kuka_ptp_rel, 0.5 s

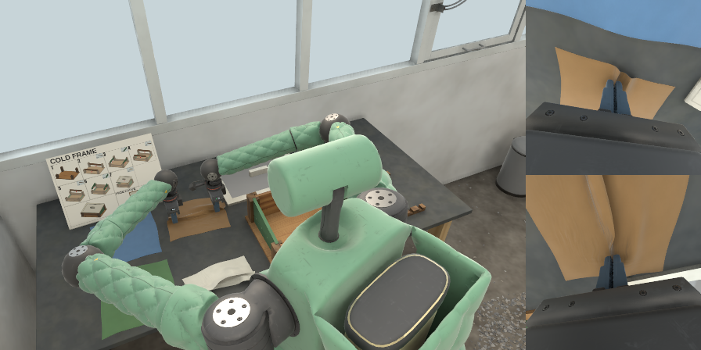R joints 82 41 -102 97 81 -73 -11, 795 -192 19, 0 0 -100, 93 -36 0, 3. L joints 77 19 -93 79 -101 80 -51, 861 -25 20, 0 0 -100, 93 -37 0, 2. Torso joints 699. Base. Camera -295 489 1235, 58 -51 -63, -67 -74 -3

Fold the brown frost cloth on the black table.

R: PTP_REL {A1 3.41, A2 -0.13, A3 0.72, A4 -0.14, A5 3.10, A6 -2.43, A7 -0.92}
R: GRIP(0.0)
L: PTP_REL {A1 2.75, A2 0.14, A3 1.45, A4 -0.11, A5 2.15, A6 2.71, A7 -0.85}
L: GRIP(0.0)
SET_torso({t1 -1.9})
